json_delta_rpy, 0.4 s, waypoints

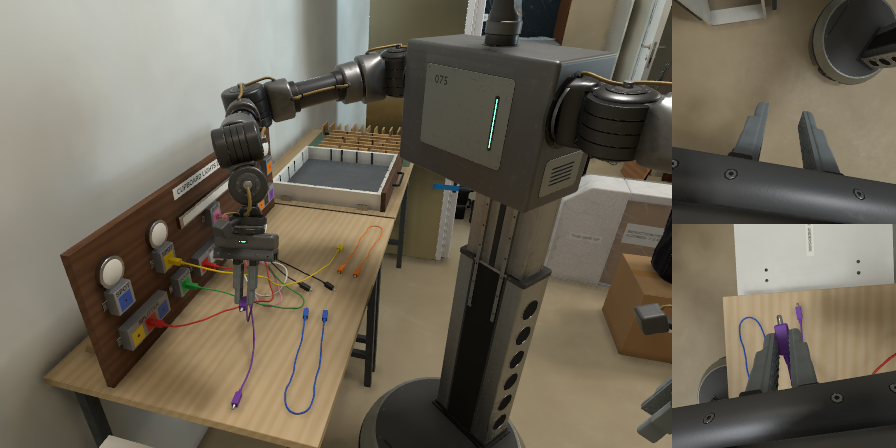R 598 -58 1047, 29 34 -89, 77 -64 0, 12. L 299 502 1101, 8 -24 -97, -94 -34 0, 32. Base. Camera 819 586 1572, -48 -73 -49, -83 55 0

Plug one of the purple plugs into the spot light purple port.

{"right": {"position": {"x": -73.3, "y": 10.4, "z": 95.2}, "rotation": {"roll": 0.0, "pitch": 0.3, "yaw": 0.6}, "grip": 0.00}, "left": {"position": {"x": 0.2, "y": 0.5, "z": -0.2}, "rotation": {"roll": 0.0, "pitch": 0.0, "yaw": -0.1}, "grip": 0.28}}
